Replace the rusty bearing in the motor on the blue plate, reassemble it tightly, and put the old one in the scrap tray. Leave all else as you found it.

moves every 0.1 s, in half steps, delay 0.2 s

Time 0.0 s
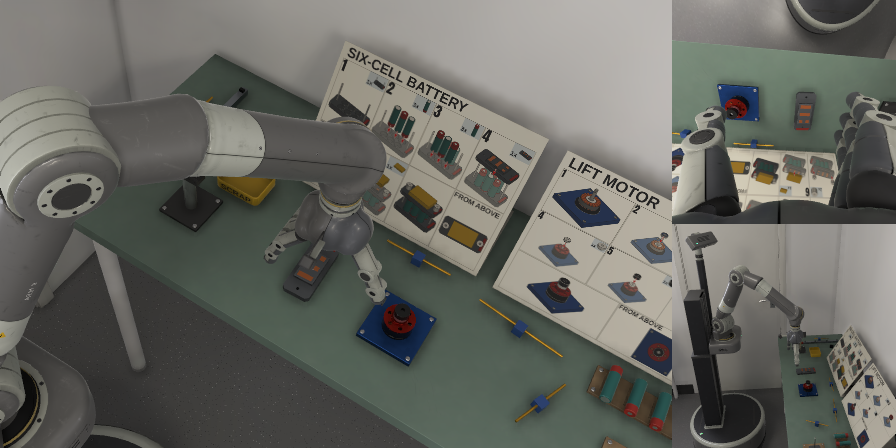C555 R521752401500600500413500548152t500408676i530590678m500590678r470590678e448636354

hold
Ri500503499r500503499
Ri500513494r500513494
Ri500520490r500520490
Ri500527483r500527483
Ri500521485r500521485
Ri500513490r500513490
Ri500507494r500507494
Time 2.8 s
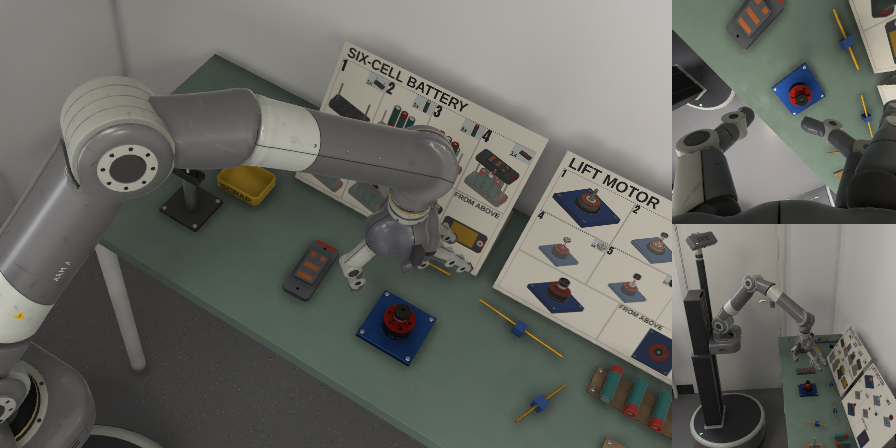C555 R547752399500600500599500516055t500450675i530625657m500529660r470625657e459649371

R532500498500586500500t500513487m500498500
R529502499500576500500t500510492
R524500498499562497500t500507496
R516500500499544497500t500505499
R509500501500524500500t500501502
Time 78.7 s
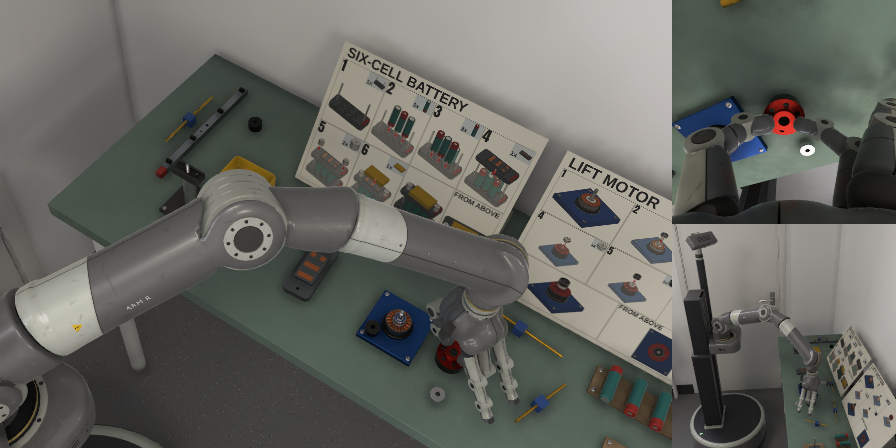C555 R581791386500600500556500417023t500474658i530620661m500521660r470624658e489688376

Rt500509496i500494505m500487493r500492506
R500496500t500511496i500495504m500485493r500492506
R500486500i500496502r500492506
R500468500t500511495i500497502r500492505
R498448499i500497502m500484492r500492505
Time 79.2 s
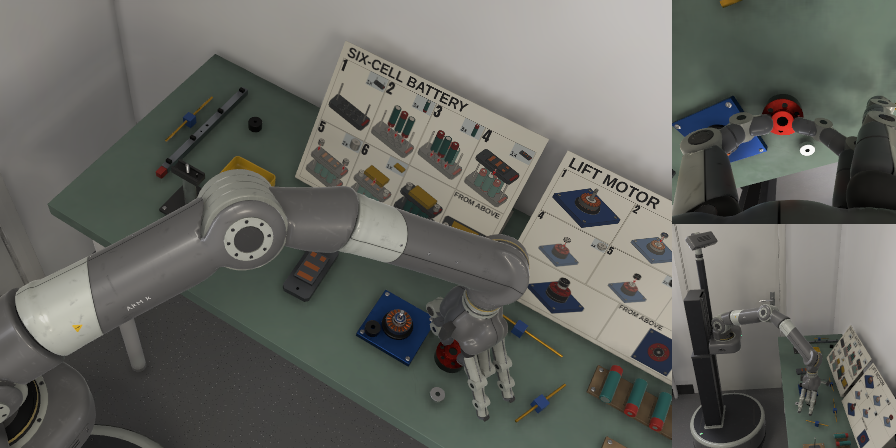C555 R581790386500600500556500417023t500475659i530610669m500520660r470613666e489687376

R491430504i500494503r500492505
R479416511i500496502r500492505
R454424526i500496502r500492504
R424454540i500495503r500496502
R410482548i500494503r500497501
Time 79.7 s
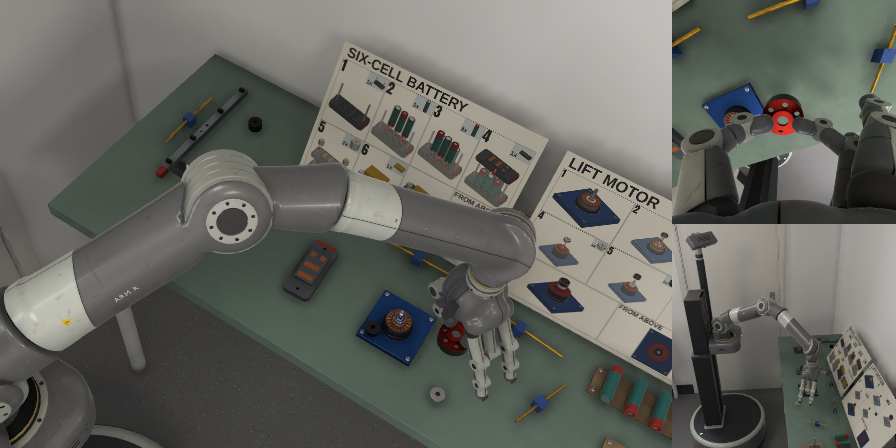C555 R576772388501600500556500417022t500475659i530604672m500521660r470600674e482675377

R414496546r500497501
R438506533
R466518517i500497501r500498501
R487522506
R496512502501500503500i500497501
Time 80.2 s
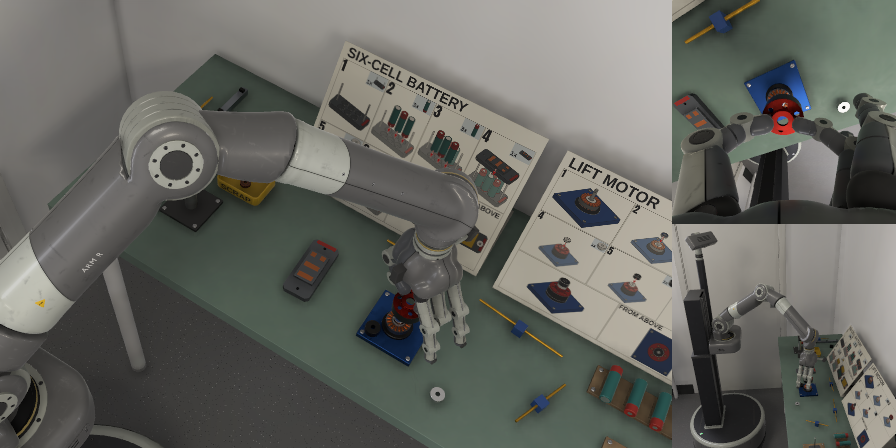C555 R557772398501600500555500417022t500475659i530597676m500521660r470595676e468663383

R499502502
hold
hold
R500508500
R499518502
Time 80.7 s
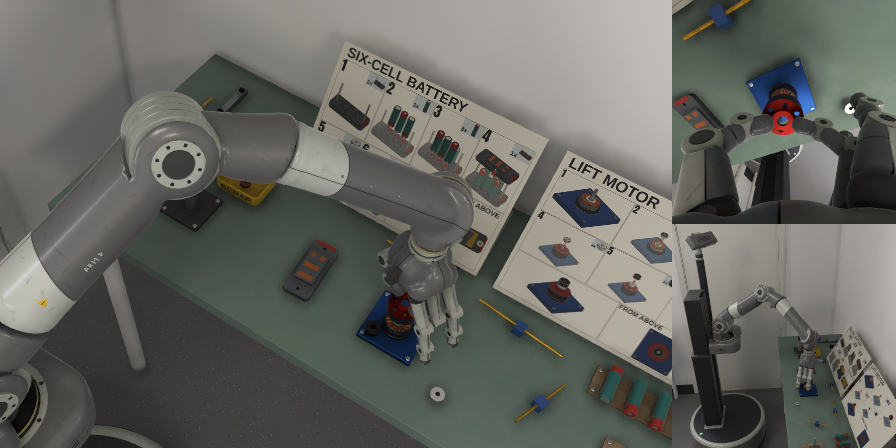C555 R557774399500600500555500417022t500475659i530594676m500521660r470595676e468664383

R501524503
R502526501
R500528500
R498528499
R500526500
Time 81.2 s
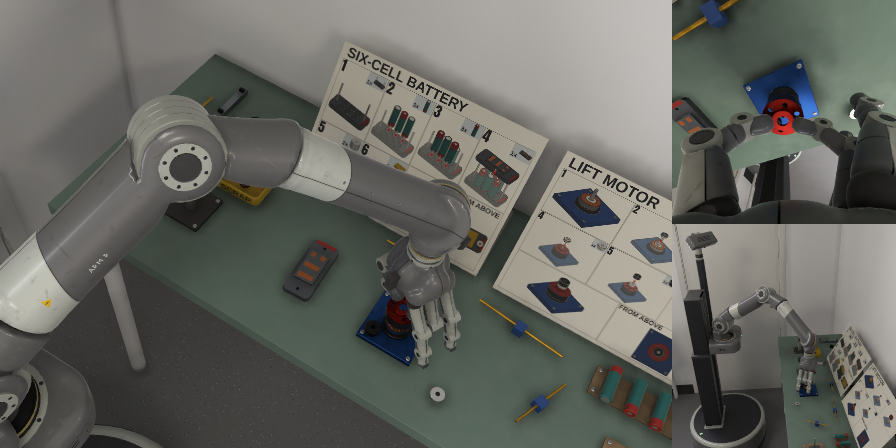C555 R557780399499600500555500417022t500475659i530594676m500521660r470595676e470667384

R500524500
R500516500
R500508500
hold
R497500501
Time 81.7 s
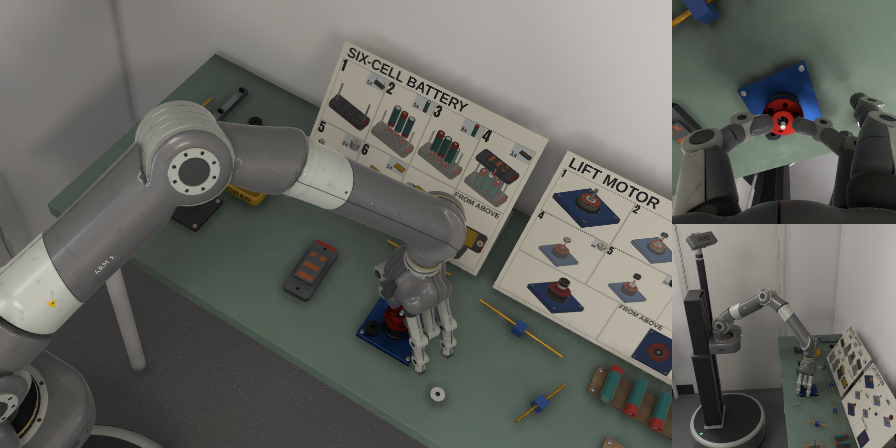C555 R557785399500600500556500417022t500475659i530594676m500521660r470595676e472669385

hold
R498500499
hold
R501502498
hold
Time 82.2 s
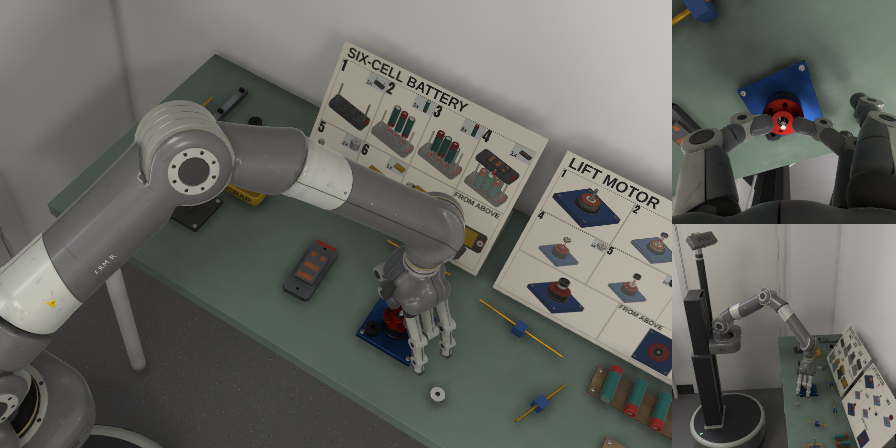C555 R557786399500600500555500417022t500475659i530594676m500521660r470595676e472669385

hold
R500500500
R502500501
hold
R499500502
R497500501
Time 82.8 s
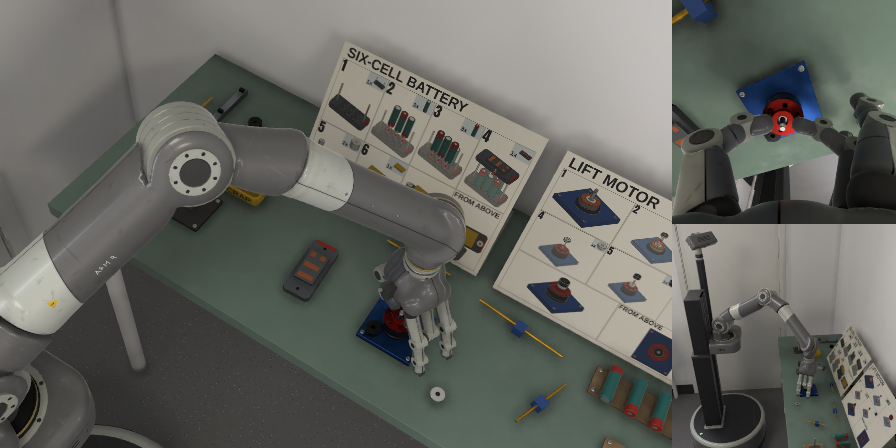C555 R557786399500600500555500417022t500475659i530594676m500521660r470595676e472670385

hold
R500502500
R500504500
hold
hold
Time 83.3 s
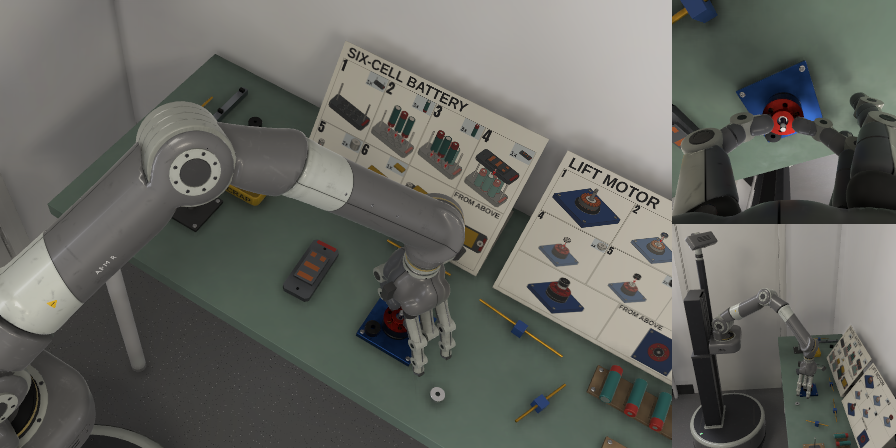C555 R557787399500600500555500417022t500475659i530594676m500521660r470595676e472670385

Rt500505497m500491496
Rt500500501m500499500
Rt500498500m500501500
Rt500497500m500503500
R500502500t500495500m500505500
Rt500497500i500507497m500505500r500507497
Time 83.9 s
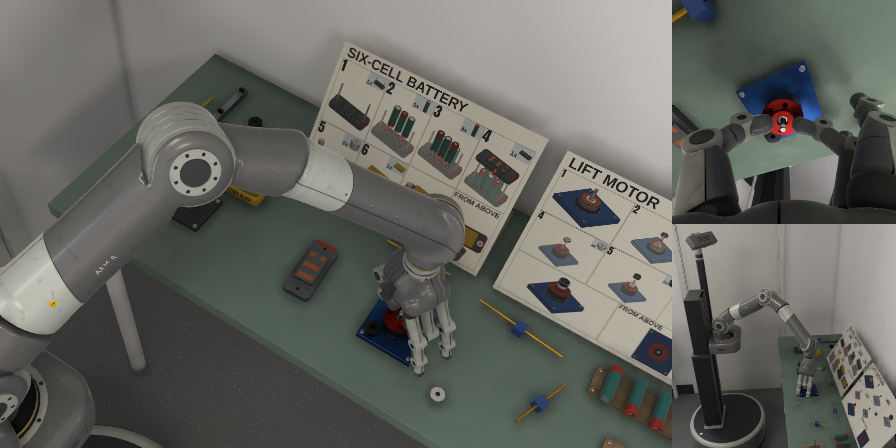C555 R557787399500600500555500417024t500474659i530594676m500521660r470595676e472670385

Ri500518490r500517491
Rt500500499i500520489r500522486
Ri500518488r500519487
Ri500513490r500512490
R500488500i500505496r500507494
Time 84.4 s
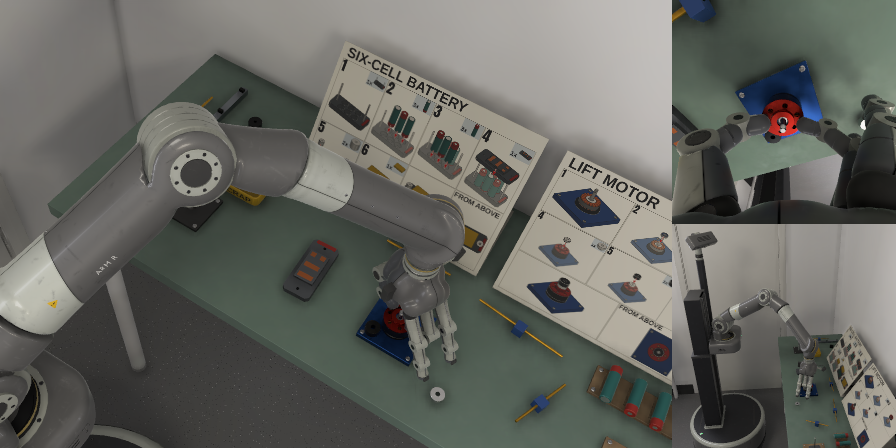C555 R557787399500600500555500417032t500471658i530614666m500526660r470614666e472670385

R500470500i500508493r500503497
R498446499i500505496
R498424499i500503497
R507426485500482500500r500505496
R522452460500450500500i500501499
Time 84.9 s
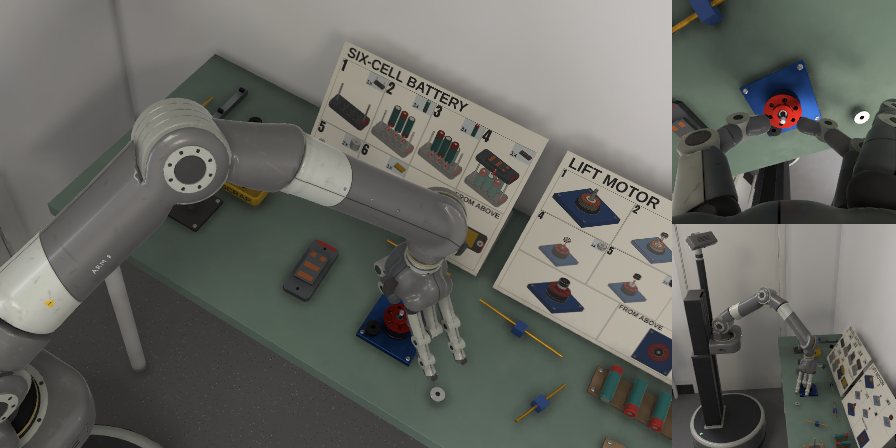C555 R557778399500600500555500417032t500471658i530624658m500526660r470620661e469665383

R535488439500426500500
R538516430499414502500
R536532428499408502500
R537536427500408500500
R536534428501410498500
